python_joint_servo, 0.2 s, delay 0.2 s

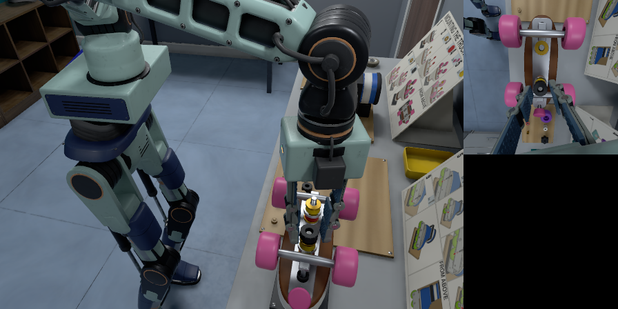R joints -108 -62 -116 75 -55 75 70, 495 -377 254, 0 0 -100, 98 21 0, 35. Torso joints 438. Base. Camera 462 -741 684, -17 76 -63, 98 18 -4
arm.servo_j([-1.880, -1.077, -2.021, 1.311, -0.958, 1.316, 1.217])
arm.gripper.move(0.035)
torso.move(0.438)
base.move(0.000, 0.000, 0.000)

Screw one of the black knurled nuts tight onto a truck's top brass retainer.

arm.servo_j([-1.853, -1.141, -1.922, 1.307, -1.051, 1.374, 0.357])
torso.move(0.439)
